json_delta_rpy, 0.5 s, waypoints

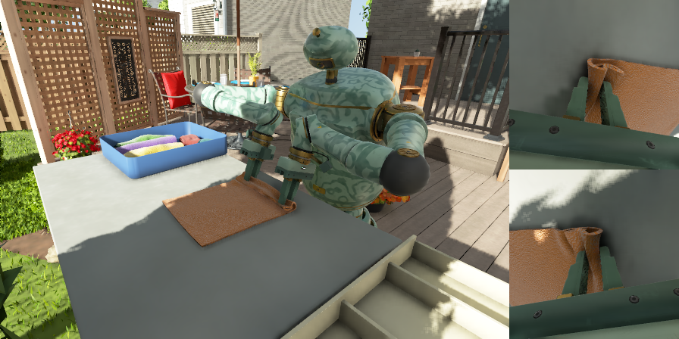R 423 -89 822, 32 -5 -95, -95 -3 -31, 17. L 438 96 821, 33 -3 -95, 94 -6 33, 18. Base. Camera 975 620 1232, -58 -72 -39, -78 62 1

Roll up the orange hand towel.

{"right": {"position": {"x": 2.2, "y": 0.3, "z": 0.5}, "grip": 0.06}, "left": {"position": {"x": 1.5, "y": -0.7, "z": 0.8}, "grip": 0.05}, "base": {"forward": 0.0, "left": -0.1, "turn_left": 0.0}}
